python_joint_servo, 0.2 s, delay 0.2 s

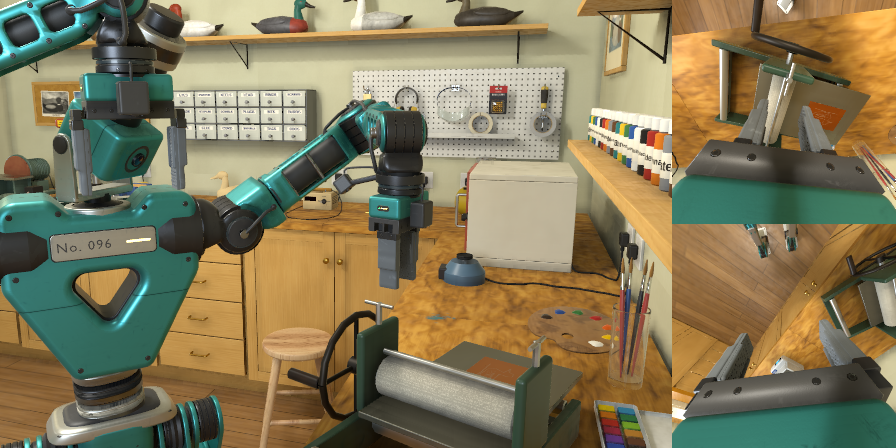R joints 132 8 -80 73 129 -113 77, 346 9 1315, 0 0 -100, 0 100 0, 94. L joints -8 124 18 106 -55 89 -128, 367 372 1154, 0 0 -100, -48 88 0, 44. Torso joints 221. Camera 1089 -110 1409, -87 45 -20, 47 89 0
right.servo_j([2.306, 0.131, -1.403, 1.271, 2.245, -1.979, 1.349])
right.gripper.move(0.094)
left.servo_j([-0.134, 2.161, 0.321, 1.854, -0.966, 1.549, -2.227])
left.gripper.move(0.044)
torso.move(0.221)

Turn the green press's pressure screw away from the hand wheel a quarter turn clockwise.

left.servo_j([-0.339, 2.308, 0.362, 1.547, -0.886, 1.526, -2.113])
